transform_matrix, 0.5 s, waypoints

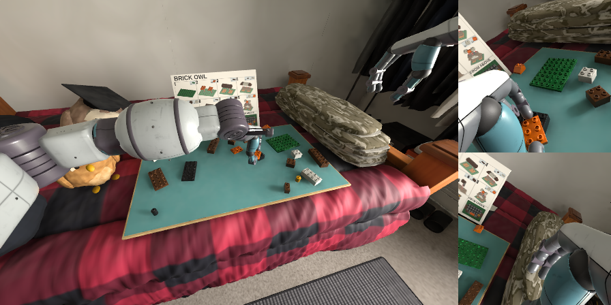R 634 -535 314, 0 0 -100, 100 0 0, 45, tips 22 25 153, 34 90 155, 10 91 154. L 679 -188 63, -9 -19 -98, -88 47 -2, 25, tips 24 -27 133, 25 -89 136, 9 -56 78. Camera 263 -13 480, 73 -12 -68, -16 -99 0
right matrix: 0.000 1.000 -0.001 0.634 1.000 0.000 -0.002 -0.535 -0.002 -0.001 -1.000 0.314; gripper: 0.045; thumb: 0.022 0.025 0.153; index: 0.034 0.090 0.155; middle: 0.010 0.091 0.154
left matrix: -0.467 -0.880 -0.088 0.679 -0.858 0.475 -0.194 -0.188 0.213 -0.015 -0.977 0.063; gripper: 0.025; thumb: 0.024 -0.027 0.133; index: 0.025 -0.089 0.136; middle: 0.009 -0.056 0.078

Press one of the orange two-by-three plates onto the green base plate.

right matrix: 0.000 1.000 0.000 0.634 1.000 0.000 0.000 -0.535 0.000 0.000 -1.000 0.314
left matrix: 0.087 -0.995 0.052 0.756 -0.970 -0.096 -0.225 -0.337 0.229 -0.031 -0.973 0.062; gripper: 0.010; thumb: 0.025 -0.031 0.133; index: 0.025 -0.083 0.134
